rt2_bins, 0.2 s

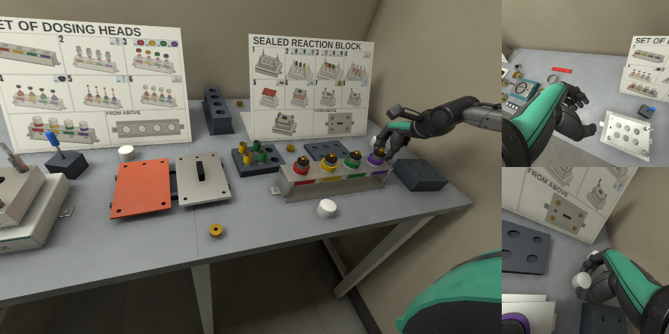R 456 -652 26, 0 0 -100, 84 -54 0, 30, tips 15 25 124, 24 69 125, 6 70 125, -10 40 59, -21 40 53. L 615 380 337, -5 -36 -93, -84 -48 23, 44, tips 15 -17 124, 21 -76 125, 4 -76 125, -12 -76 122, -28 -78 110. Base. Head -26 30. Camera 182 -40 390, 64 -38 -67, -43 -90 10

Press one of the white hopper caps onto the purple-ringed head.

0 127 128 134 128 128 128 216 128 128 128 128 128 128 128 128 128 128 129 127 128 129 127 128 128 128 128 128 128 139 128 128 128 128 128 128 128 128 128 128 128 128 128 128 128 128 128 128 128 128
